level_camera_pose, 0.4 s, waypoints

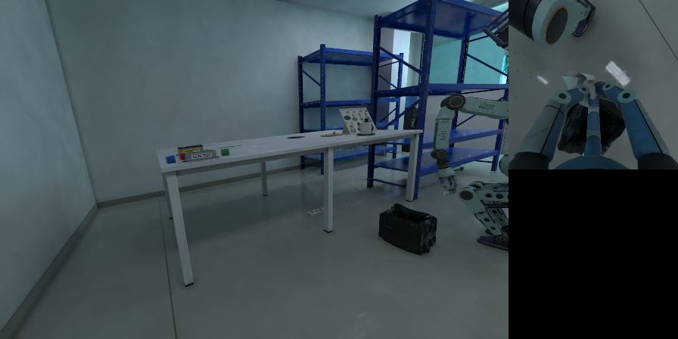R 1329 547 1402, 25 94 -24, -75 3 -66, 3, tips 0 -8 149, 8 6 148, -8 6 148. Base. Camera 947, -2 22 98, 100 7 0
R832637600525594476425503434003t500500500i500500500m500500500 B500500500

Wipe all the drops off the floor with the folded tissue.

R832637600525594476425503434000t500509496i494495496m508495496
